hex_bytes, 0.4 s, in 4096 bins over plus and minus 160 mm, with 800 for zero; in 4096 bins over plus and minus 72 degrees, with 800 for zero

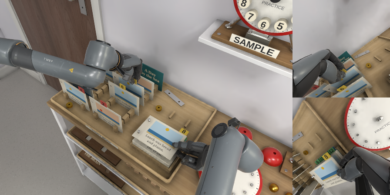R 114 644 354, -87 24 43, 25 97 -3, 0, tips 17 37 123, 24 54 125, 6 53 125, -14 42 56. L -33 574 586, 6 99 8, -58 10 -81, 0, tips 16 -40 122, 24 -52 124, 6 -53 124, -13 -40 61. Base. Camera 727, 2 75 66, 100 -2 0

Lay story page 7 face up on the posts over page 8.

7E47FB81A76C7EC818E298027A480481087C80580087A8057FE7F383483872B3FF7557F9800FFF8008008008008008008008008007FF7F27D7800800800
